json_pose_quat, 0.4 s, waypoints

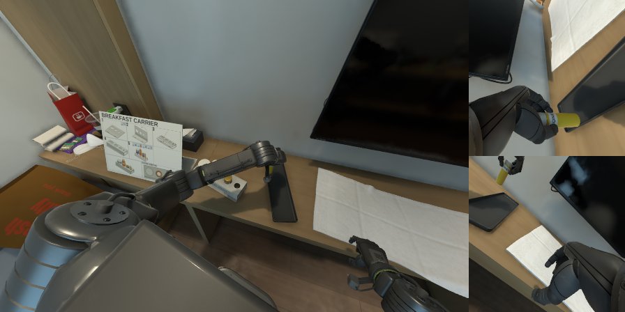R 401 -239 79, 20 3 -98, 97 14 21, 27, tips 12 12 105, 12 67 106, 5 37 62, -8 34 55, -18 33 50. L 575 101 137, 34 33 -88, -70 71 0, 18, tips 13 -25 104, 18 -55 105, 4 -56 105, -10 -50 102, -23 -52 92. Base. Camera 122 37 656, 59 32 -74, 48 -88 0
{"right": {"position": [0.401, -0.239, 0.079], "rotation": [0.066, 0.652, 0.751, 0.079], "gripper": 0.027, "thumb": [0.012, 0.012, 0.105], "index": [0.012, 0.067, 0.106], "middle": [0.005, 0.037, 0.062], "ring": [-0.008, 0.034, 0.055], "little": [-0.018, 0.033, 0.050]}, "left": {"position": [0.575, 0.101, 0.137], "rotation": [0.227, -0.368, 0.897, 0.091], "gripper": 0.018, "thumb": [0.013, -0.025, 0.104], "index": [0.018, -0.055, 0.105], "middle": [0.004, -0.056, 0.105], "ring": [-0.010, -0.050, 0.102], "little": [-0.023, -0.052, 0.092]}, "base": [0.000, 0.000, 0.000]}

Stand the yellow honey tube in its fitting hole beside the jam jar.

{"right": {"gripper": 0.028, "thumb": [0.012, 0.012, 0.104], "ring": [-0.009, 0.034, 0.055]}, "left": {"position": [0.508, 0.114, 0.166], "rotation": [0.234, -0.423, 0.869, 0.106], "gripper": 0.004, "thumb": [0.015, -0.043, 0.097], "index": [0.017, -0.045, 0.102], "middle": [0.004, -0.049, 0.103], "ring": [-0.010, -0.051, 0.102]}}
